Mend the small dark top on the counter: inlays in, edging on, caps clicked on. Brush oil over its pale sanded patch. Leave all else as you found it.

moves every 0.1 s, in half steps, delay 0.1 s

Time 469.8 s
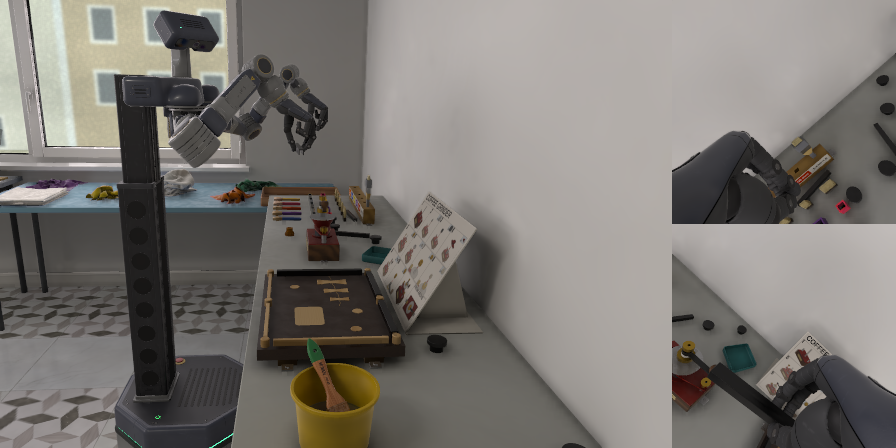C515 R476544607500600501598500521010t516534624i523559625m505558625r490543556l478542551e413537548 L483540768500600500400500501000t514460624i524452625m506450625r490459561l479460555e408543795

R501552379e415576494 Lt501495499
R495564385499504498500e426586509
R491572389499504498500e435588520
R488576393498504501500e437574523
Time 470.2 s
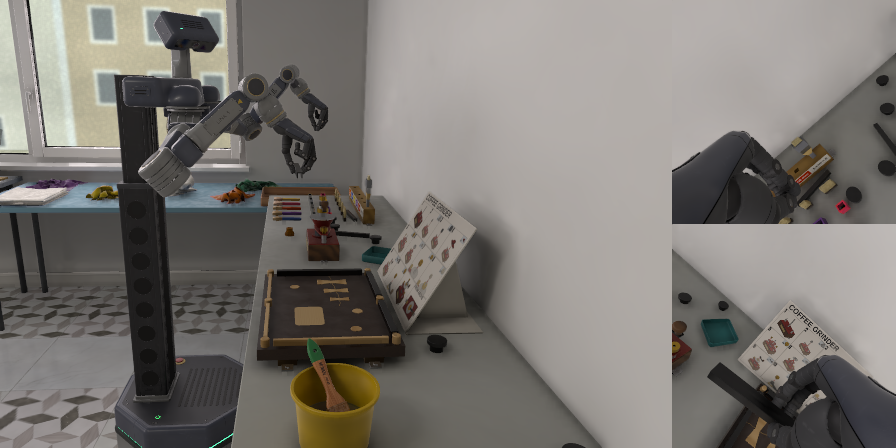C515 R476557581500600501598500518010t516534624i523559625m505558625r490543556l478542551e396555550 L483540768500600500400500501000t514459624i524452625m506450625r490459561l479460555e409543795

R486578394498504501500e441560526
R485576393497504499500e459564533
R485576393497504499500e482572541
R485576393497504499500e506572545
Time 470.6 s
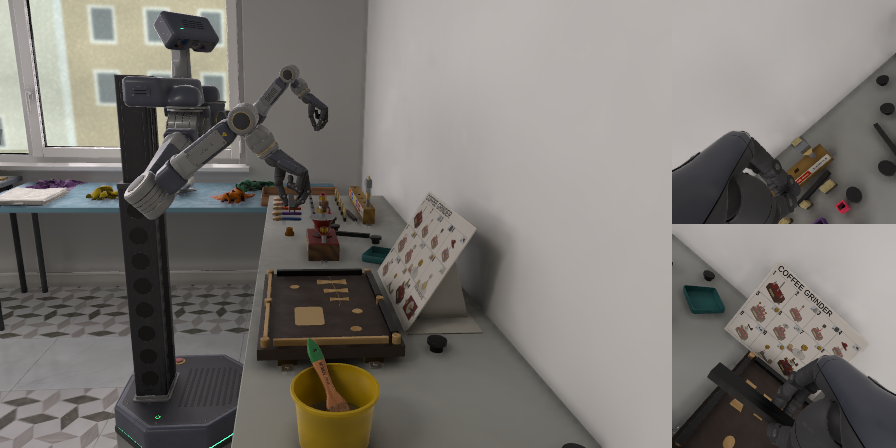C515 R473575557500600501599500515010t516534624i523559625m505558625r490543556l478542551e387570557 L483540768500600500400500501000t514459624i524452625m506450625r490459561l479460555e409543795

R485578393498504501500e517562541
R486578394500504500500e512538528
R486576394499504498500e516524519
R485576393497504499500e518510508
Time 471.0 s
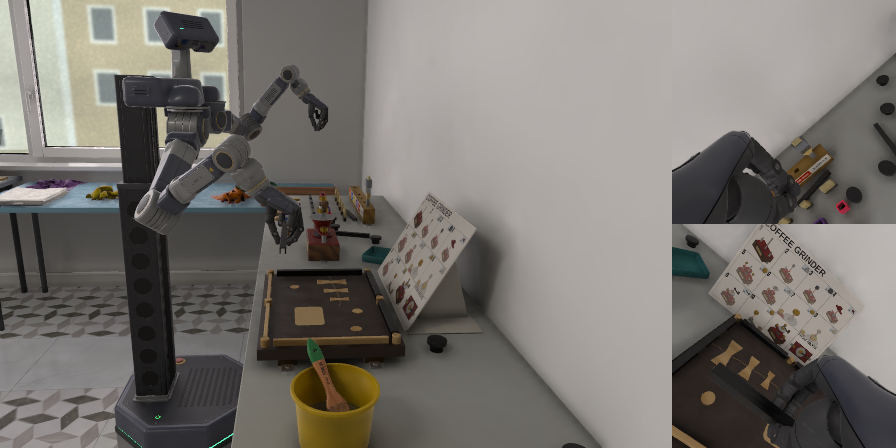C515 R470590537500600501599500513010t516534624i523559625m505558625r490543556l478542551e389579563 L484540768500600500400500501000t514459624i524452625m506450625r490459561l479460555e409543795

R486578394498504501500
R488574396497504499500
R489570402497504499500
R491564415497504499500
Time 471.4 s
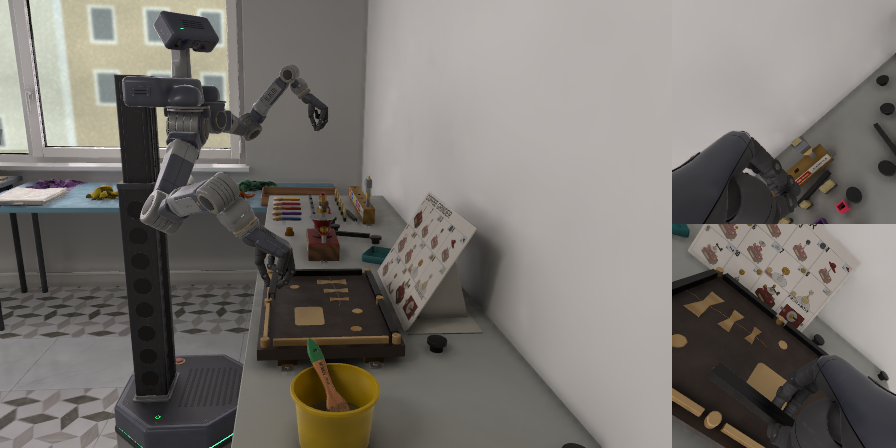C515 R467608514500600501600500510010t516534624i523559625m505558625r490543556l478542551e392579563 L483540768500600500400500501000t514459624i524452625m506450625r490459561l479460555e409543795

R495550440 Lt500496499
R499534466t500520493
R501512486
hold
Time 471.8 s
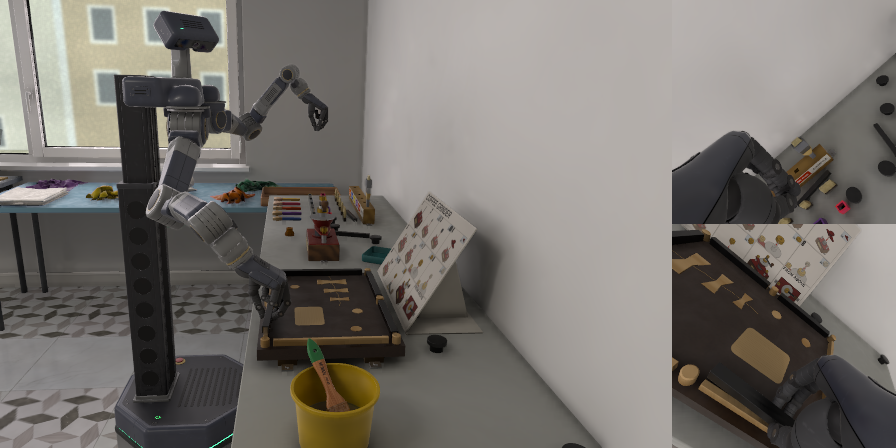C515 R465619502500600501600500509010t515534624i523559625m505558625r490543556l478542551e398574559 L483540768500600500400500501000t514460624i524452625m506450625r490459561l479460555e409543795

hold
R498498501
Ll500500501
hold
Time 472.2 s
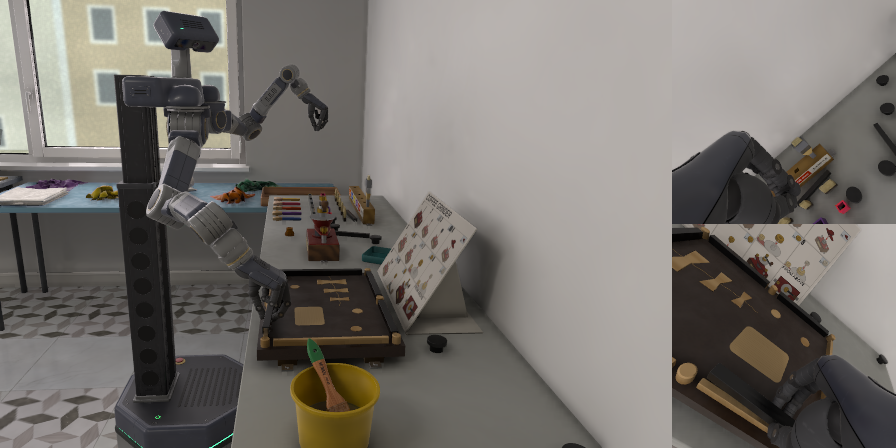C515 R466619502500600500600500508010t515534624i523559625m505558625r490543556l478542551e398574559 L483540768500600500400500501000t514460624i524452625m506450625r490459561l479460555e409543795

hold
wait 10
R492496502502494499500
R489494504502488499500
R490498503
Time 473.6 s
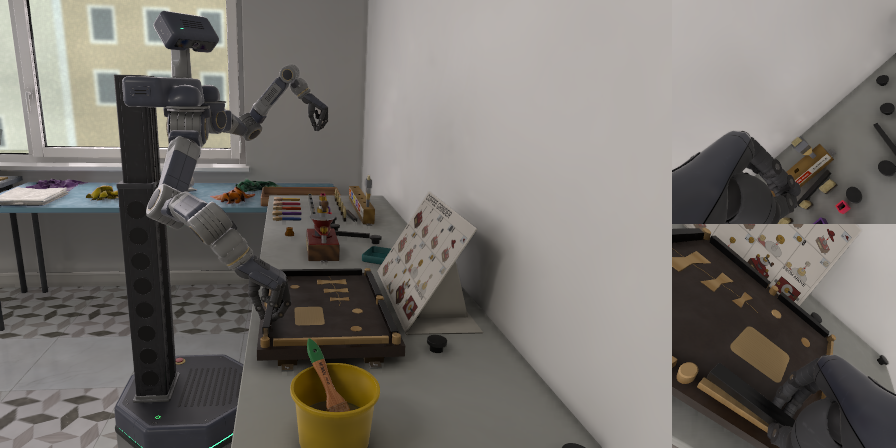C515 R465619502500600501599500512010t515534624i523559625m505558625r490543556l478542551e398573559 L483540768500600500400500501000t514460624i524452625m506450625r490459561l479460556e409543795

R496504500
R498506501
R498504501
R498504501
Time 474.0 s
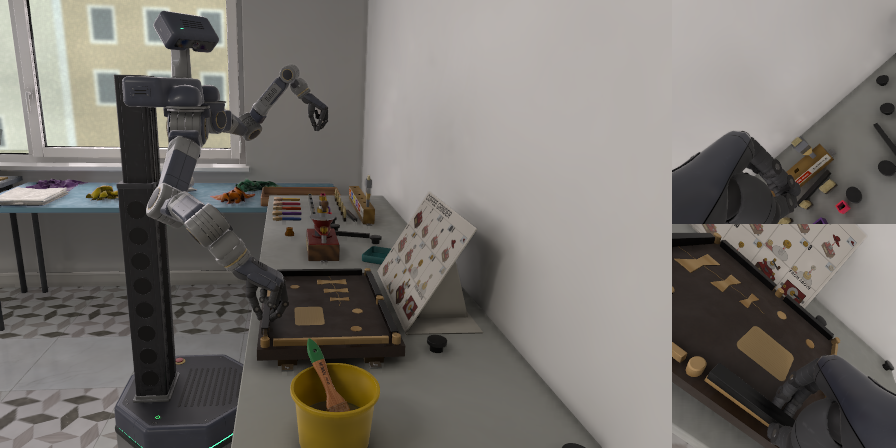C515 R464619503500600501599500514010t515534624i523559625m505558625r490543556l478542551e398574559 L483540768500600500400500501000t514460624i524452625m506450625r490459561l479460556e409543795

R498504501
hold
hold
hold
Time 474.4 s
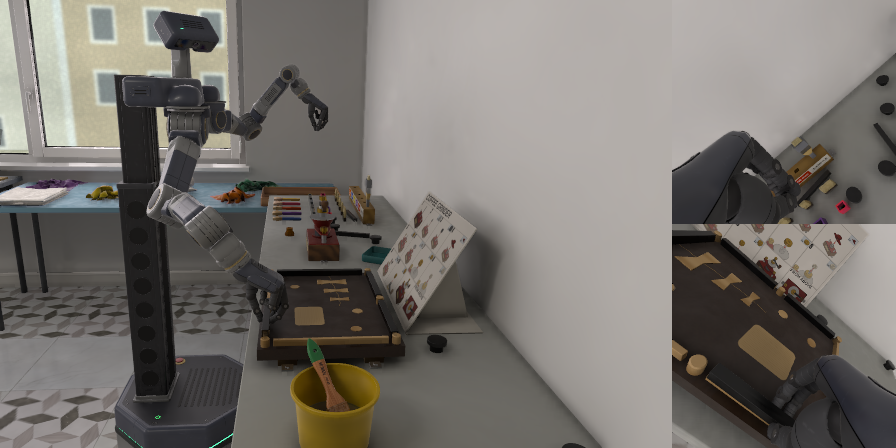C515 R464621503500600501599500514010t515534624i523559625m505558625r490543556l478542551e398574559 L483540768500600500400500501000t514460624i524452625m506450625r490459561l479460556e409543795

hold
Rt499520493i499492498
R498498504
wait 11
Li500499500
hold
R497500502t501522492i499490496m500487494
R498504504503500501500t501524491i498489496m500486493
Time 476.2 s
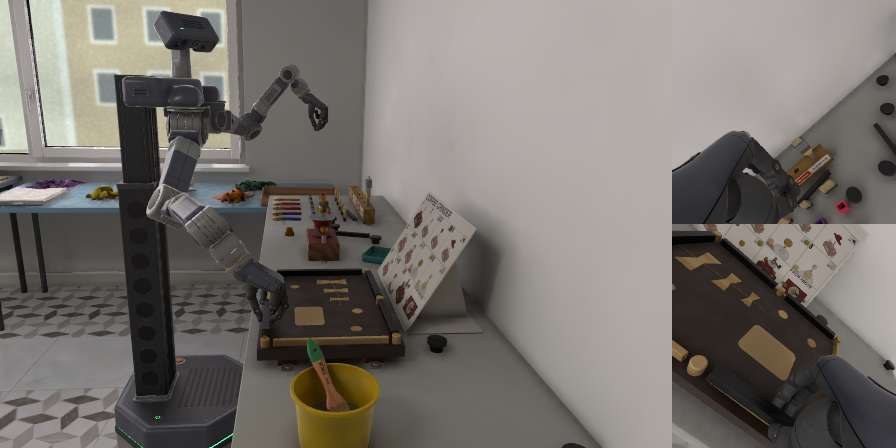C515 R464620503500600501599500514010t514534624i523559625m505558625r490543556l478542551e398574559 L483540768500600500400500501000t514460624i523453625m506450625r490459561l479460556e409543795

R498508504505500501500
R496512505t502525490i498489496
R496514505
R496518505
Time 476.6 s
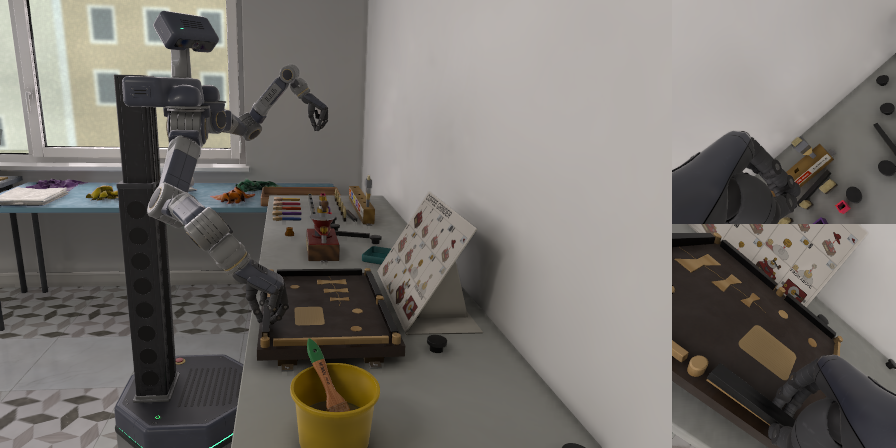C515 R464621503500600503599499513009t514534624i523558625m505558625r490543556l478542551e399573559 L483540768500600500400500501000t514460624i523453625m506450625r490459561l479460556e409543795

R496518505
Li501498500
hold
hold
hold
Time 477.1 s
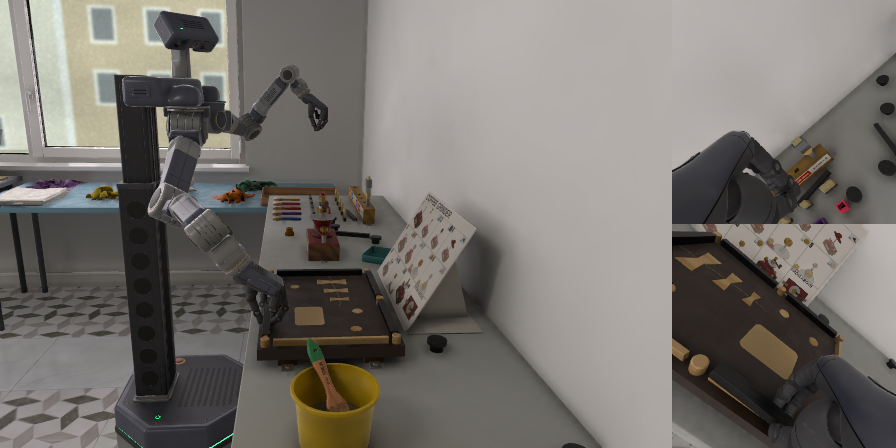C515 R464622503500600503599499513009t514534624i523559625m505558625r490543556l478542551e399574559 L483540768500600500400500501000t514460624i524453625m506450625r490459561l479460556e409543795

hold
R497508502495500499500
R495502503487500498500
R495502503485500497500
R497502502487500498500e480516514 Lr500500501
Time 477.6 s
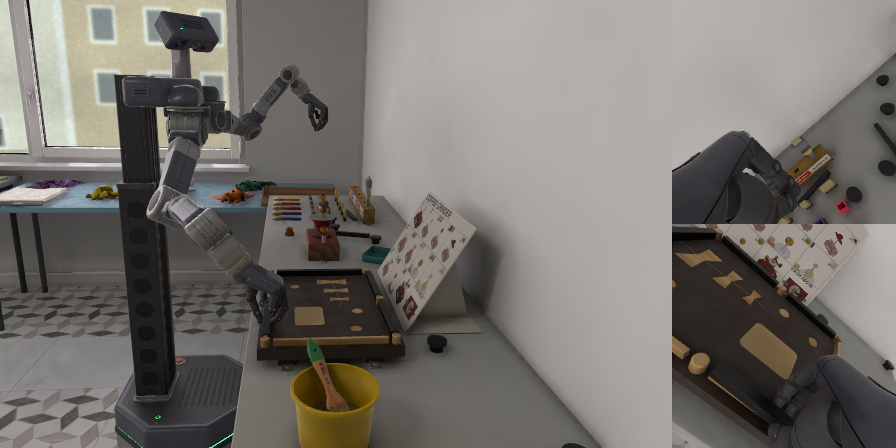C515 R464622503501600497599499514009t514534624i523559625m505558625r490543556l478542551e396577561 L483540768500600500400500501000t514460624i524453625m506450625r490459561l479460556e409543795

R497502502
R497504502500500500500
R496512500503500501500
R496520500
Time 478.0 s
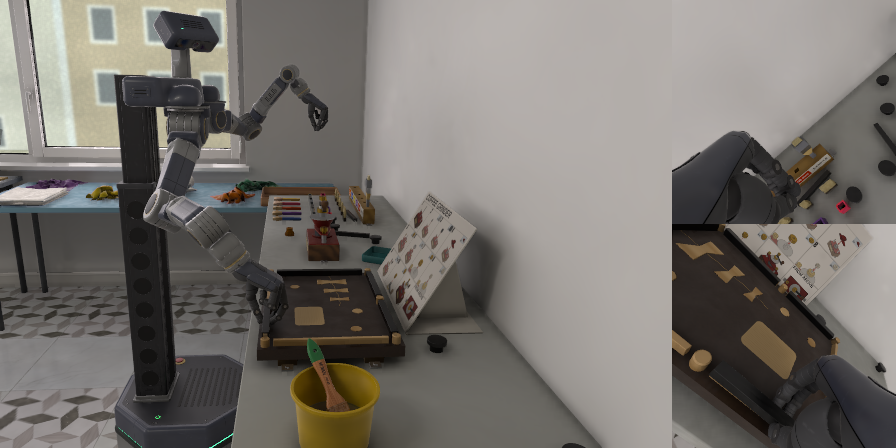C515 R464622503502600494599499513009t514534624i523559625m505558625r490543556l478542551e395577562 L483540768500600500400500501000t514460624i524453625m506450625r490459562l479460556e409543795

R494522501
R494522501
hold
R496516500
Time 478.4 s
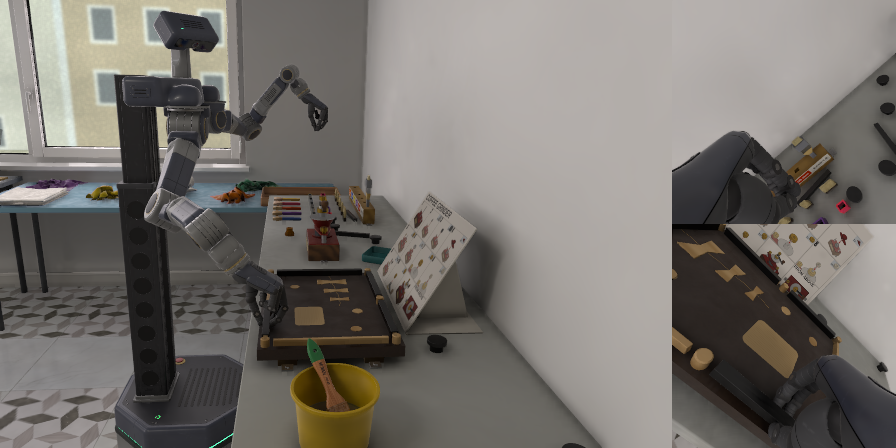C515 R464623503502600494599499513009t514534624i523559625m505558625r490543556l478542551e395578562 L483540768500600500400500501000t514460624i524453625m506450625r490459562l479460556e409543795

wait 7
R496510500t501513496i499493498m500491496
R497506499t500501500i500499500m500499500
R497502499t500499500i500501500m500501500
R497500499t500498500i500503500m500503500
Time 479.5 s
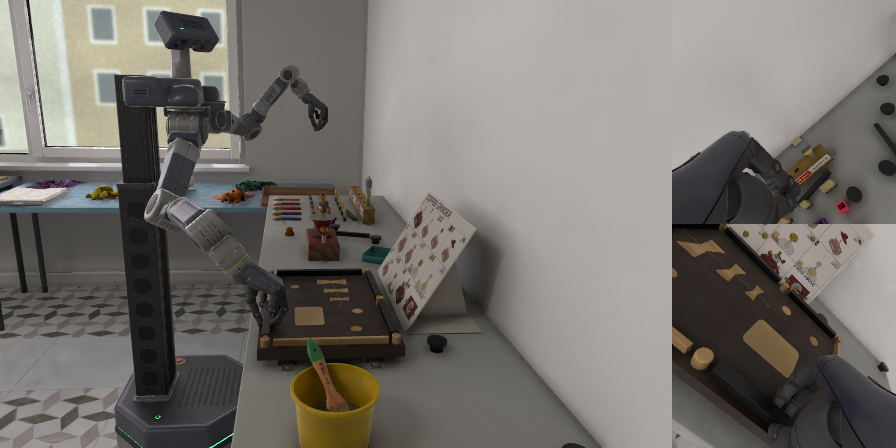C515 R464623503502600494599499514012t515533625i523559626m505559626r490543556l478542551e395578562 L483540768500600500400500501000t514460624i524453625m506450625r490459562l479460556e409543795

R497498499t500497500i500504500m500504500
R497492499t500495500i500506500m500506500r500499502l500499501
R498472501t500496500i500506500r500498504l500499503
R499456503t501507500i501495500m501495500r500497510l501498509
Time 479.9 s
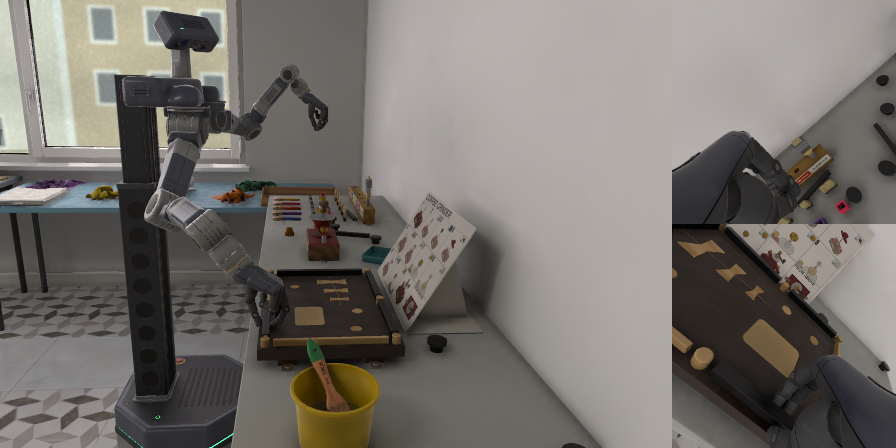C515 R464622503501600495599499513021t514528625i523565625m505564626r490542557l478541551e395577562 L483540768500600500400500501000t514460624i524453625m506450625r490459562l479460556e409543795

R502464511503502501500t501507500i501495500m501495500
R504482519505504501500t500507500i500494500m501494500
R504494514504504500500t500506500i500494500m500494500
R501496506504504500500t500505500i500494500m500494500
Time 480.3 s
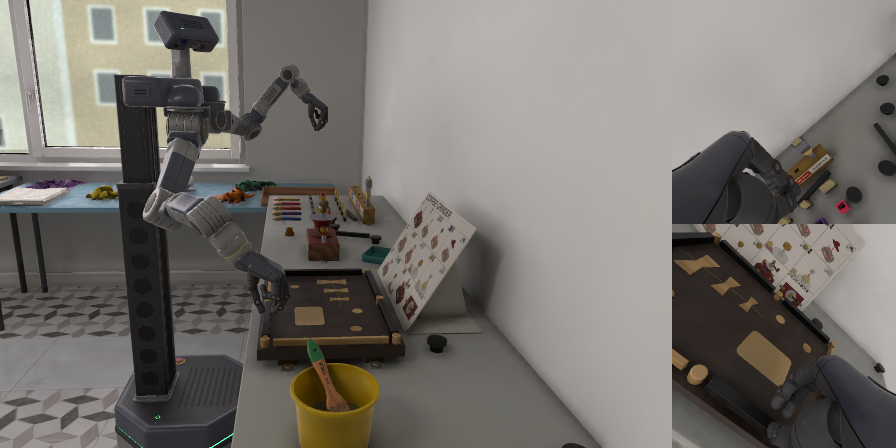C515 R465616505501600496599500512011t515535625i524561626m506560626r490540566l479539559e395577561 L483540768500600500400500501000t514460624i524453625m506450625r490459562l479460556e409543795

R498498501505506501500t500506500i500494500m500494500
Ri500495499m500497499
R498500501503502501500t500506498i499496499m500496498r500500499l500500499
R498502501t500507497i499496498m499496498r500500497l501500497
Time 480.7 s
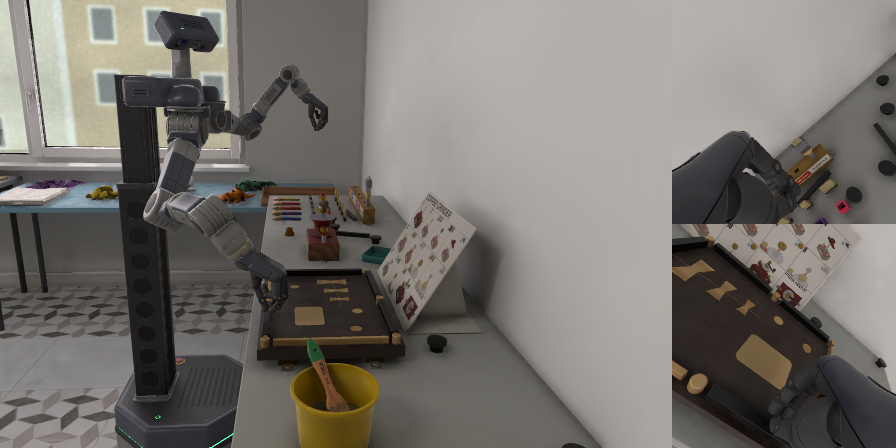C515 R465616506500600499600500509000t515541625i524553626m507553626r490540566l479539560e395577561 L483540768500600500400500501000t514460624i524453625m506450625r490459562l479460556e409543795

R498504501i499497499
R498506501t500503499i500498500m500498500r500500497l501500497
R498514501r500501498
R496520500m500498499r500501498l500501498
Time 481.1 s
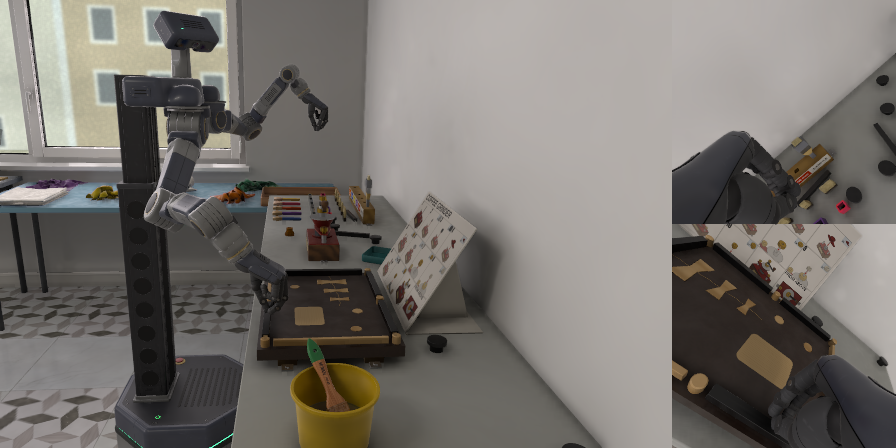C515 R465618506500600500600500508000t515542624i524552625m506551625r490540562l479539556e395577562 L483540768500600500400500501000t514460624i524453625m506450625r490459562l479460556e409543795

R496526500t501504499
R496532500t500506498i499498499m500497499r500501499
R495542503r500501498l500500499
R495552503t500506498
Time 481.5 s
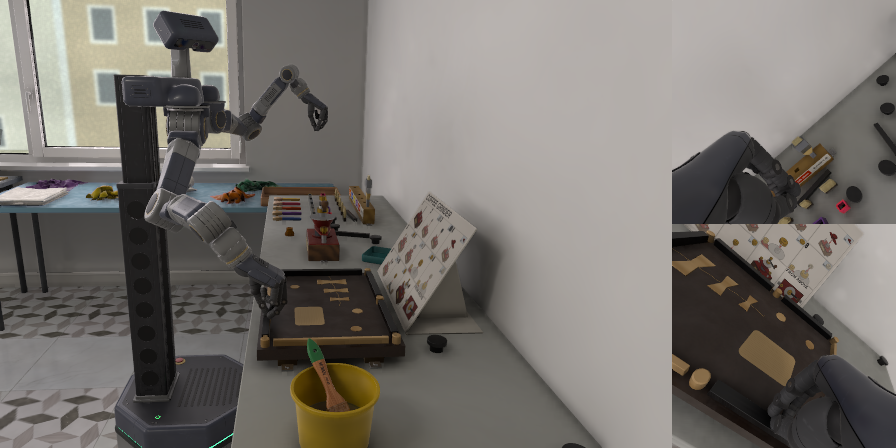C515 R465619506501600499600499508000t516543624i524551625m506551625r490541561l479540555e396578562 L483540768500600500400500501000t514460624i524453625m506450625r490459562l479460556e409543795

R497556502l500500499
R498558501r500501499
hold
hold
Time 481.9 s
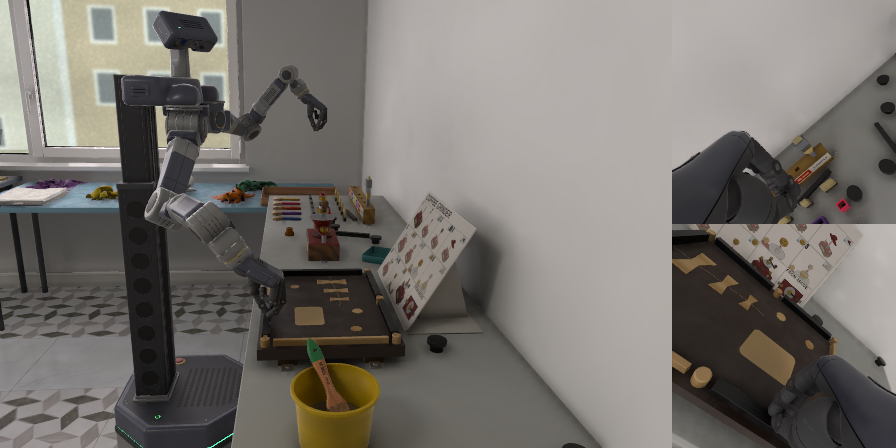C515 R464619506502600498600499508000t516544623i524552626m507551625r490542559l478540554e396578562 L482540769500600500400500501000t514460624i524453625m506450625r490459562l479460556e409543795

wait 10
L506498490
hold
hold
hold
hold
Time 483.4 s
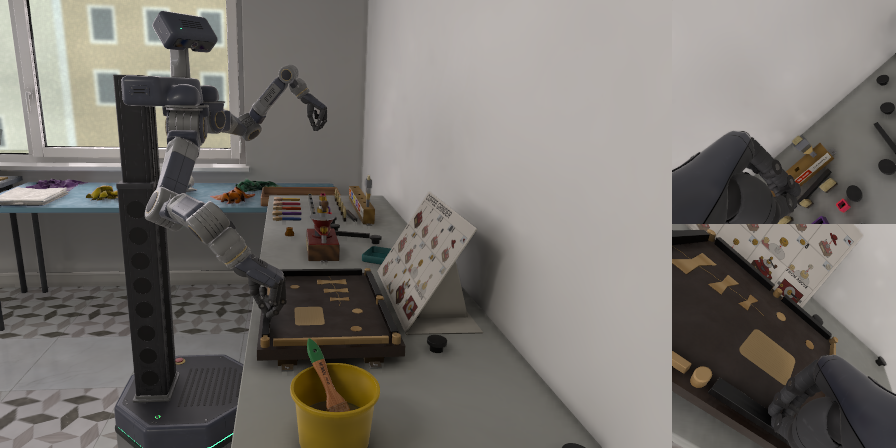C515 R464619506501600498600499508000t516544623i524552626m507551625r490542559l478540554e396578562 L482540769500600500400500501000t514460624i524453625m506450625r490459562l479460556e409543795

hold
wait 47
R498514504501500502500e483508507 L509516481501510502500
R499476510500500500500t500504499l500501499e477506504 L517536469501522502500t500499499i501494501m500498500l500500501
R515454533t500499500i500501500m500503500r500499501l500500501 L521558457500536500500t500507500i502486503m500490501r500500502l500500502
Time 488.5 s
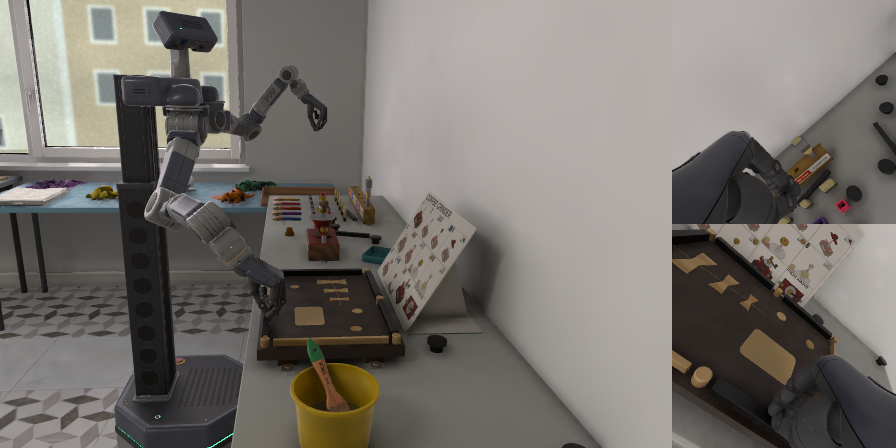C515 R464619506500600498600500508000t515544623i524552626m507551625r490542559l478540554e395578562 L483541768500600500400500504000t514460624i524453625m506450625r490459562l479460556e409544795

R526446564499498498500t500489500i501510500m500512500r499500503 L519580457499548498500t500515500i501481501m500483500l500501503
R533454587499496498500t499482501i501513500m501517500r500498506l501497504 L520598451499556498500t500515500i501482501m500484500r500500502
R541462597500496500500i500514500m500514500r500499505l501498504 L525604444500562500500i500486499r499500502
R545470596503496501500t500490500i499509500r500498503 L528606437500564500500t501504500i500494499l500500501e518552468
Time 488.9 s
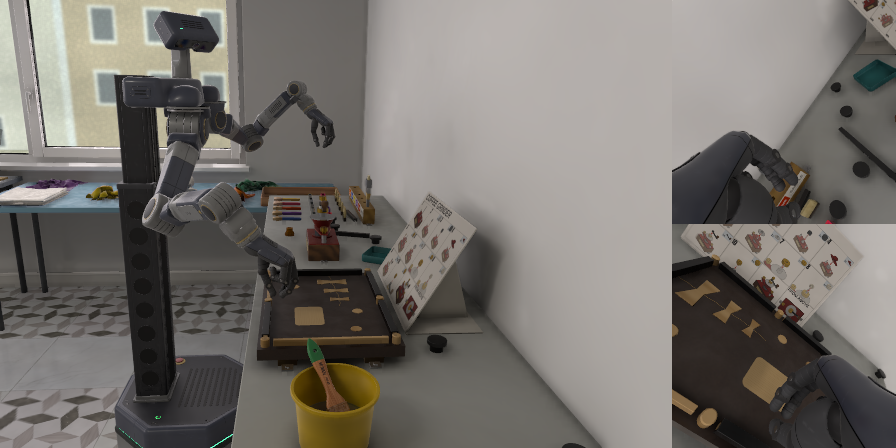C515 R471609520502600498600499510018t515530624i525563625m507565625r490541563l479539556e393583567 L489561755500600500409500543025t514474624i525434627m506433625r490459564l478461559e412560789

R547474595503494501500r500500502 L530608433500564500500i499499499e523542468
R547474595l500500501e515510510 L529608434500564500500t501500500
R545474596500496500500e518506508 L528606437500564500500
R546472598502494499500l500501501e526504505 L526606438499564498500l501500500
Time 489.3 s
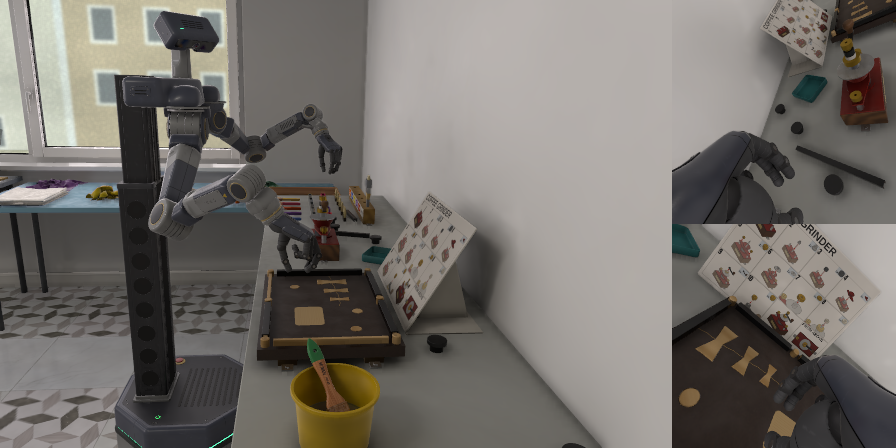C515 R482603541501600498599499513030t515524624i524569625m507569625r490540566l479538559e396586569 L496584741499600500440499580030t515476624i524431626m506431625r490459565l478461560e419567781

R546472598503494501500e533500504 L526606438499564498500
R545472596e536496502 L529606439501564497500
R543472593500496500500 L529604439501564497500
R538476584502496499500 L527596443499558498500
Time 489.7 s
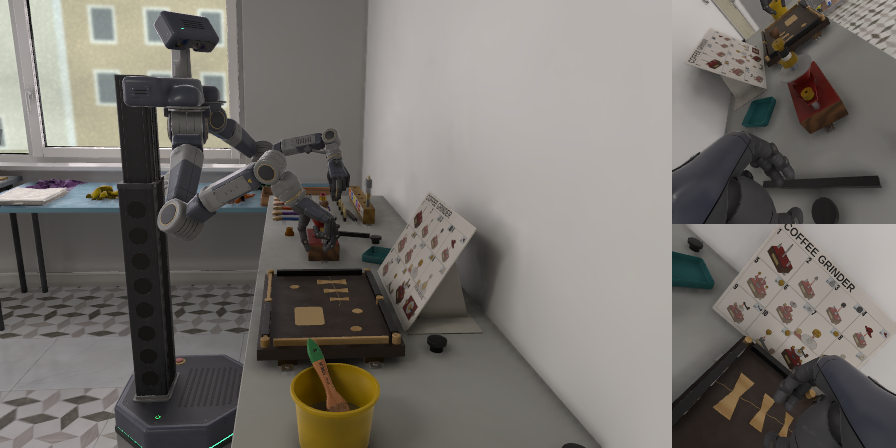C515 R491598560500600499599500516030t515524624i524569625m507569625r490540566l479539559e402585570 L502605729499600501479499598029t515475624i524431626m506431625r490459565l479461560e428569773

R533480571503496501500 L522584450499552498500
R524484553 L515562463499538498500
R513490534 L509540476502526499500
R503494517 L503518489
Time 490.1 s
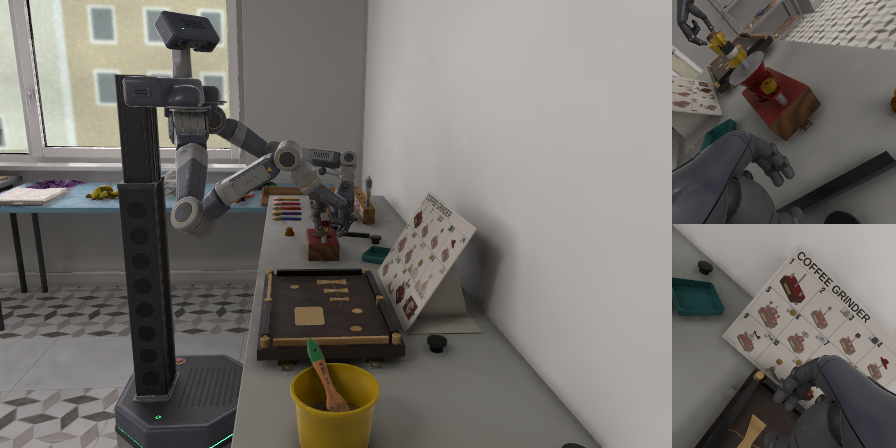C515 R499593576500600500598500518030t515524624i524569625m507569625r490540566l479539559e410584570 L507623717499600500517500599029t515475624i524431626m506431625r490459565l479461560e441567758

L499504498499504498500
L498500504499500498500
hold
hold
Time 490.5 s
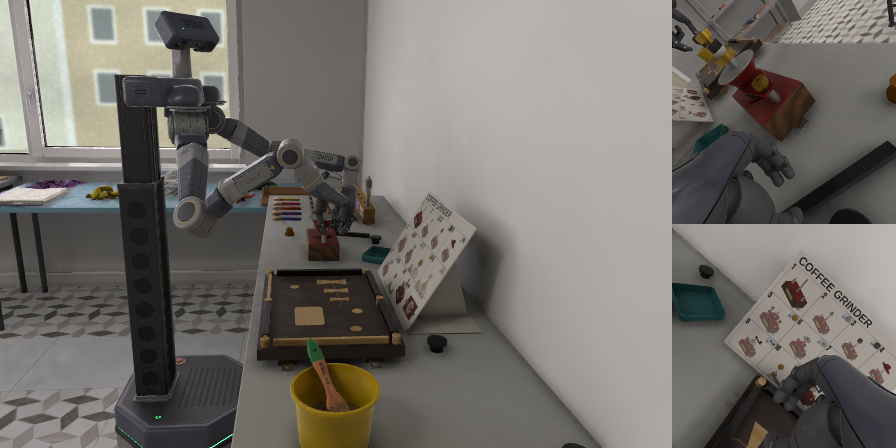C515 R500592578500600500598500518030t515524624i524569625m507569625r490540566l479539559e411584570 L508626716500600501523500597029t515475624i524431626m506431625r490459565l479461560e444566754

hold
R498500501
R498500501 L497500499
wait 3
L491508508
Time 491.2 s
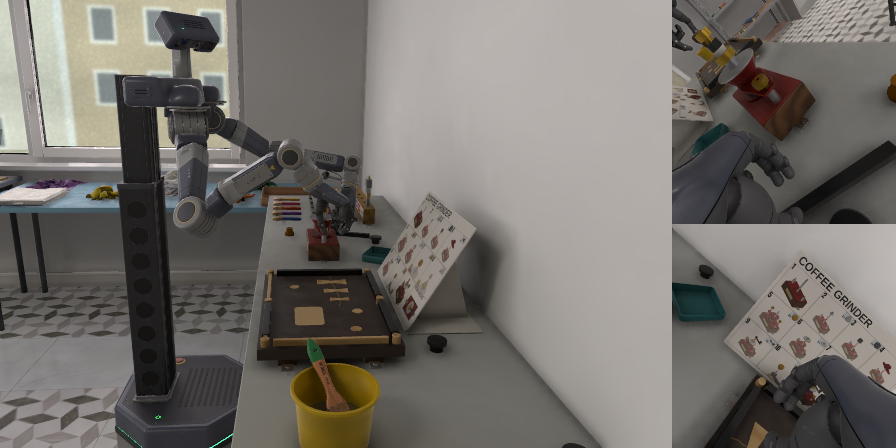C515 R500593578500600500598500518030t515524624i524569625m507569625r490540566l479539559e411584570 L508626716500600501523499597029t515475624i524431626m506431625r490459565l479461560e444566754

L485516514
L487522513
L492524510498500501500t500497500i500505499m500504500
L495526503t500496500i500506499m500505500
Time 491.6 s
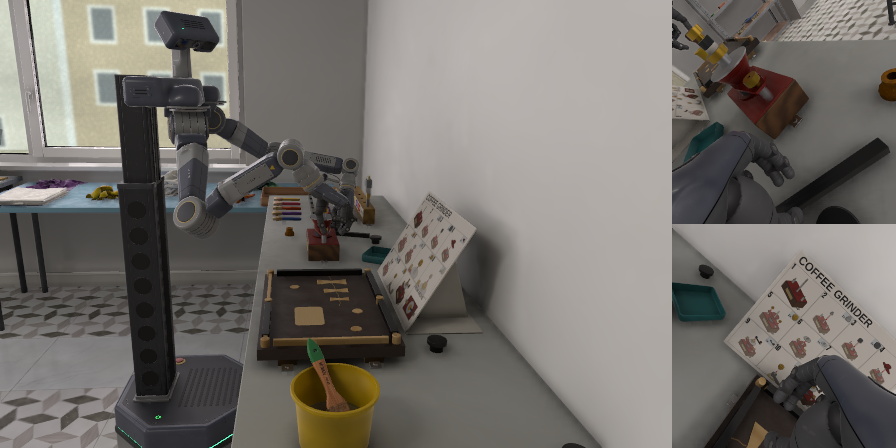C515 R500593578500600500598500518030t515524624i524569625m507569625r490540566l479539559e411584570 L506629718500600501523499597029t515475624i524431626m506431625r490459565l479461560e442568756

L497522499i500505500m500505500
L498512501t500497500i500504500m500505500
L497504502t500497500i500504500m500505500
Li500505500m500505500
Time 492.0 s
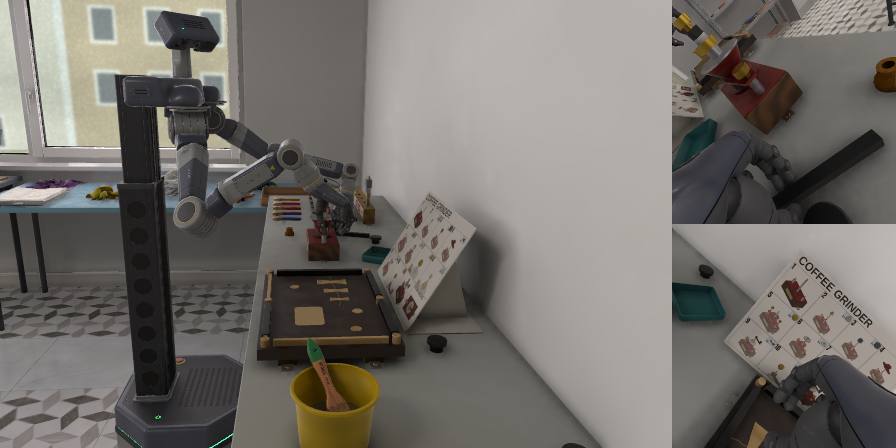C515 R500593578500600500598500518030t515524624i524569625m507569625r490540566l479539559e411584570 L506634718499600500523500597018t515471624i524438625m506438625r490459565l479461560e442569754

Lt500497500i500504500m500505500
Lt500497500i500504500m500505500
Lt500501500m500501500
Lt501493498i499503499m500503498l500500499
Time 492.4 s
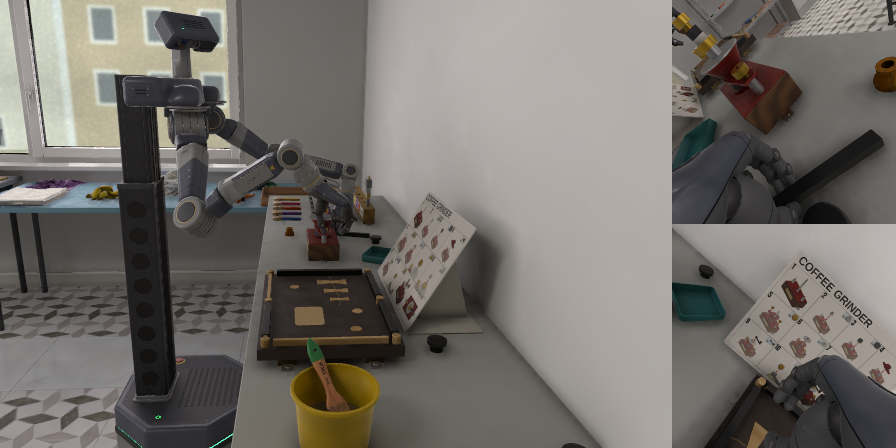C515 R500593578500600500598500518030t515524624i524569625m507569625r490540566l479539559e411584570 L506634718499600500523500597013t515470624i524443626m506443626r490459565l479461560e442569754

Lt501485496i499505498m500506497r500500497l500500498
Lt502479493i498508497m499508496l501500497
Lr500500497
L498494501i498510497m499510496r500500497l501499497
L498480501
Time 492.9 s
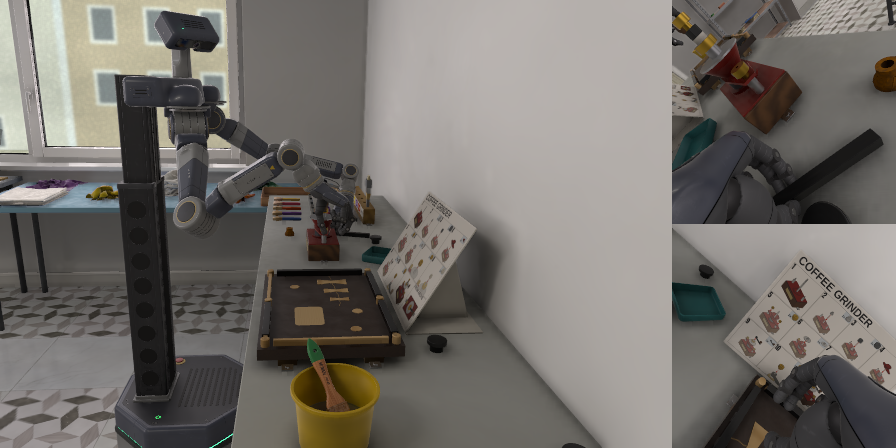C515 R500593578500600500598500518030t515524624i524569625m507569625r490540566l479539559e411584570 L506634718499600500523500597010t515468624i523443625m506443625r490459563l479461557e442569754

L498458501i498510496r500499497l500500498
L495428499r500499497l500500498e497482527
L488402495e495476535
L470392488500498500500i499510496r500499497l500499498e484486540
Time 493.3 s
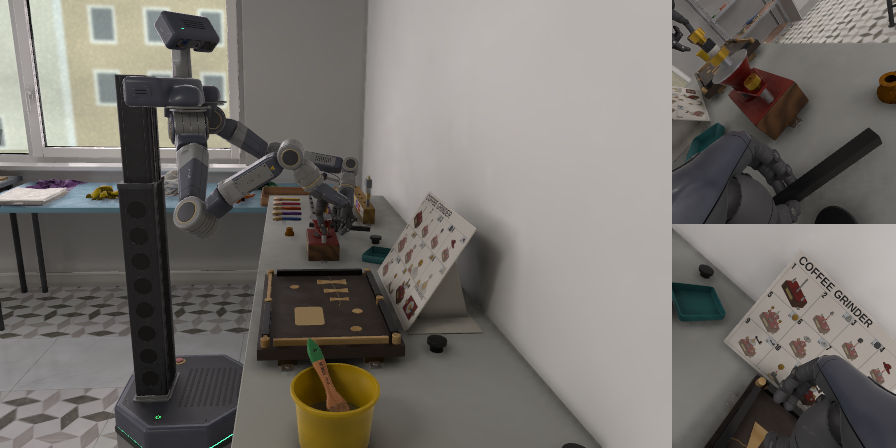C515 R500593578500600500598500518030t515524624i524569625m507569625r490540566l479539559e411584570 L506622718500600500523500597010t515468624i523443625m506443625r490459559l479460553e441566760

L447396473500496500500e474498539
L423418460500494500500e463514536
L404442447500494500500r500499499l500499499e456530528
L393466440498492501500e453540518
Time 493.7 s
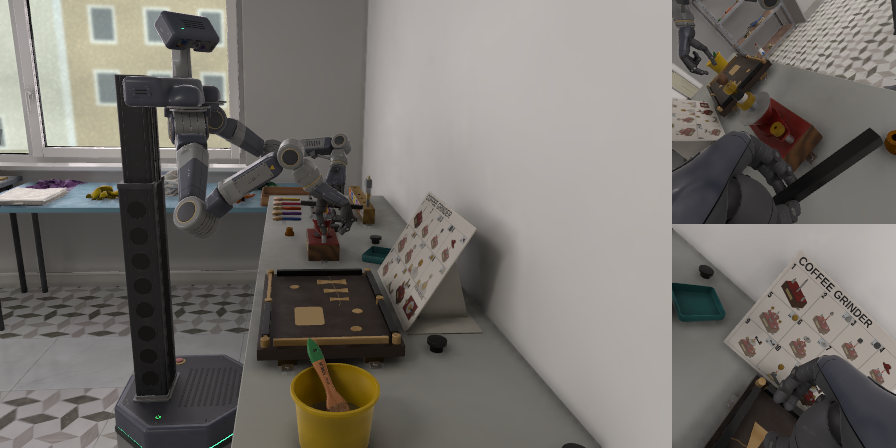C515 R500593578500600500598500518030t515524624i524569625m507569625r490540566l479539559e411584570 L493602711500600501519499598009t515468624i524443625m506443626r490458556l478459552e433569768

L390480435498492501500e452542510
L389486433498492501500e455540503
L389486433498492501500
L392486431498490501500
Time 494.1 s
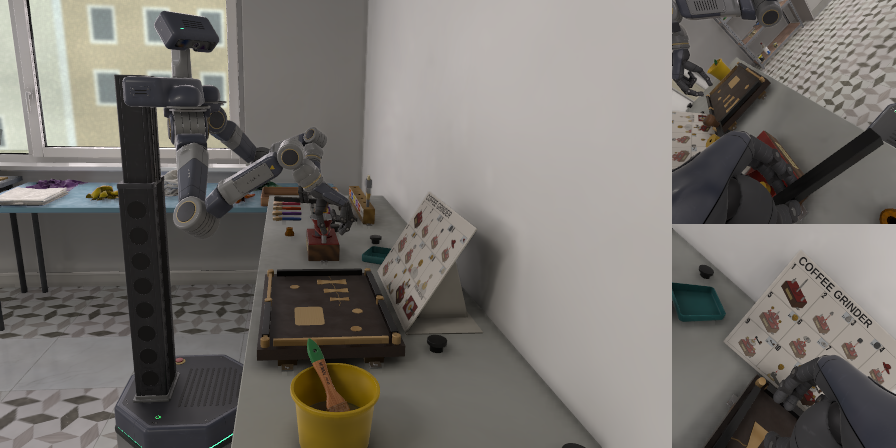C515 R500593578500600500598500518030t515524624i524569625m507569625r490540566l479539559e411584570 L469598697501600500513500599009t515468624i524443625m506443626r490457556l478459551e423578769

L395488425500490500500
L404490415500488500500
L413494407498486501500
L422502400498484501500
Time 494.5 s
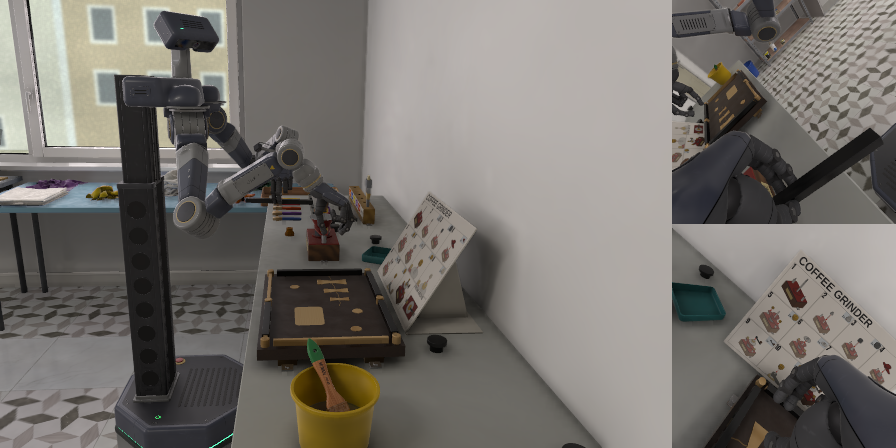C515 R500593578500600500598500518030t515524624i524569625m507569625r490540566l479539559e411584570 L447596679501600500504500600009t515468624i524443625m506443626r490457556l478459551e422584762

L433512398500484500500e537510441
L449536417500486500500e514516450
L466560441497490499500e483528468
L480560470e468528489
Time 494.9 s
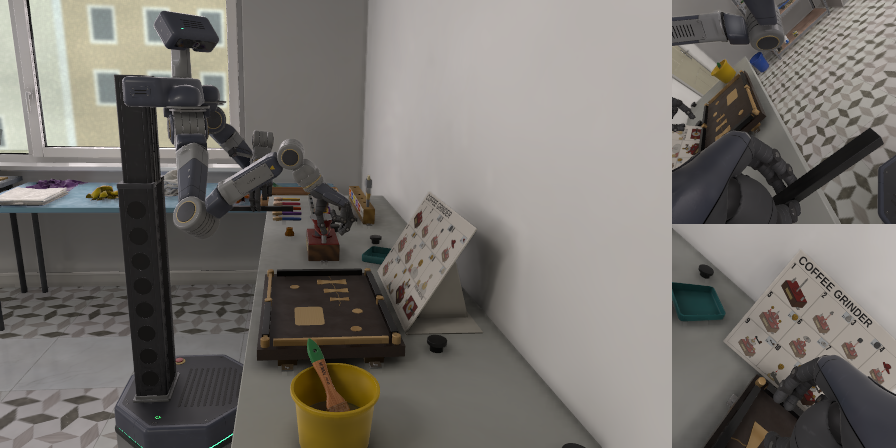C515 R500593577500600500598500518030t515524624i524569625m507569625r490540566l479539559e411584570 L434601659501600501494499600009t515468624i524443625m506443626r490457556l478459551e425588752

L493544492e470520501
L499522503
L500508504500500500500
L499500503
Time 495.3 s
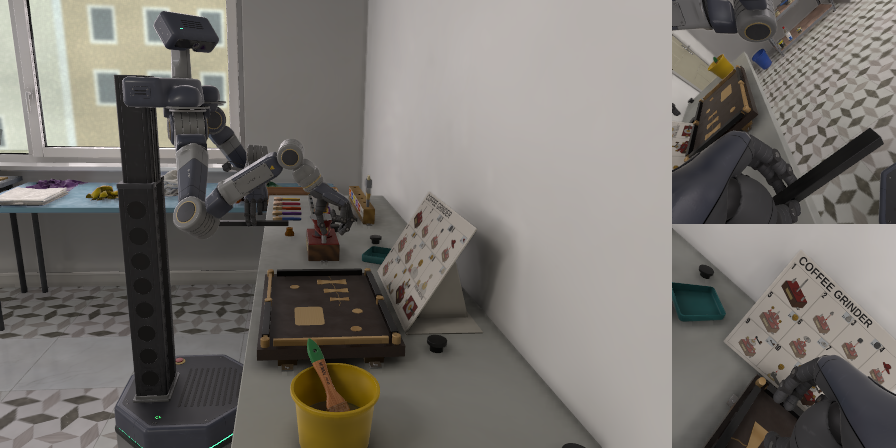C515 R500593578500600500598500518030t515524624i524569625m507569625r490540566l479539559e411584570 L433609657501600500493501600009t515468624i524443625m506443626r490457556l478459551e421591752

hold
B500499500
B500497500
B501492500
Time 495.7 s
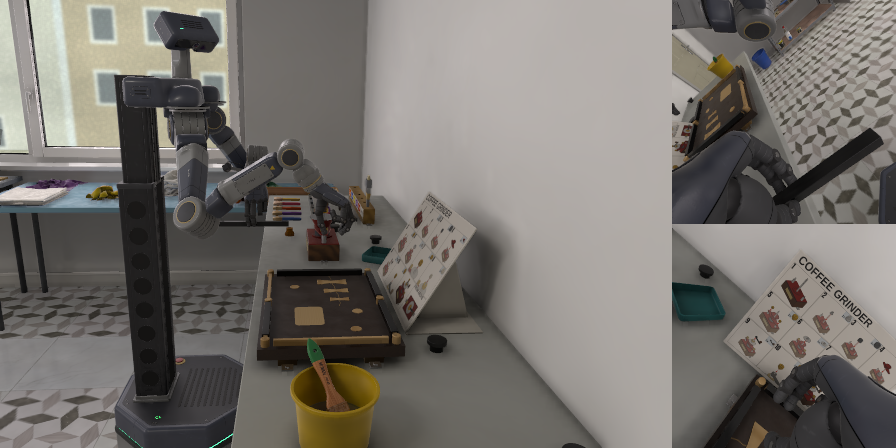C515 R500593577500600500598500518030t515524624i524569625m507569625r490540566l479539559e411584570 L433609657501600500493500600009t515468624i524443625m506443626r490457556l478459551e421591751

B503487500
B504481500
B504475500
B505470501
